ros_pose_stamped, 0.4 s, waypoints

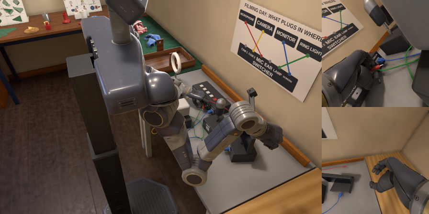R 442 -329 363, 24 35 -90, 82 -57 0, 29, tips 15 25 124, 23 69 126, 6 69 125, -10 40 66, -21 39 60. L 534 203 36, 40 -33 -85, -57 63 -52, 10, tips 17 -29 107, 18 -65 108, 7 -43 74, -10 -40 66, -21 -39 60. Base. Camera -101 -713 1011, 26 70 -67, 93 -36 -1
right_pose: {position: {x: 0.4422, y: -0.3291, z: 0.3627}, orientation: {x: -0.865, y: -0.452, z: -0.194, w: 0.102}}
right_gripper: {position: 0.0291}
right_thumb: {thumb_x: 0.0147, thumb_y: 0.0246, thumb_z: 0.1242}
right_index: {index_x: 0.0233, index_y: 0.0685, index_z: 0.1256}
right_middle: {middle_x: 0.0060, middle_y: 0.0688, middle_z: 0.1253}
right_ring: {ring_x: -0.0100, ring_y: 0.0405, ring_z: 0.0663}
right_little: {little_x: -0.0210, little_y: 0.0391, little_z: 0.0599}
left_pose: {position: {x: 0.5345, y: 0.2027, z: 0.0363}, orientation: {x: -0.354, y: 0.895, z: -0.239, w: 0.131}}
left_gripper: {position: 0.0103}
left_thumb: {thumb_x: 0.0173, thumb_y: -0.0289, thumb_z: 0.1065}
left_index: {index_x: 0.0176, index_y: -0.0650, index_z: 0.1078}
left_middle: {middle_x: 0.0066, middle_y: -0.0433, middle_z: 0.0738}
left_ring: {ring_x: -0.0102, ring_y: -0.0402, ring_z: 0.0660}
left_little: {little_x: -0.0213, little_y: -0.0392, little_z: 0.0598}
base: {forward: 0.0000, left: 0.0000, turn_left: 0.000}

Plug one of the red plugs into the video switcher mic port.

right_pose: {position: {x: 0.4426, y: -0.3290, z: 0.3627}, orientation: {x: -0.865, y: -0.452, z: -0.194, w: 0.103}}
right_thumb: {thumb_x: 0.0147, thumb_y: 0.0247, thumb_z: 0.1239}
right_little: {little_x: -0.0206, little_y: 0.0391, little_z: 0.0601}
left_pose: {position: {x: 0.5361, y: 0.2021, z: 0.0345}, orientation: {x: -0.355, y: 0.895, z: -0.238, w: 0.129}}
left_gripper: {position: 0.0035}
left_thumb: {thumb_x: 0.0173, thumb_y: -0.0339, thumb_z: 0.1065}
left_index: {index_x: 0.0176, index_y: -0.0600, index_z: 0.1078}
left_middle: {middle_x: 0.0066, middle_y: -0.0433, middle_z: 0.0739}
left_little: {little_x: -0.0211, little_y: -0.0392, little_z: 0.0598}
base: {forward: 0.0001, left: 0.0001, turn_left: 0.000}
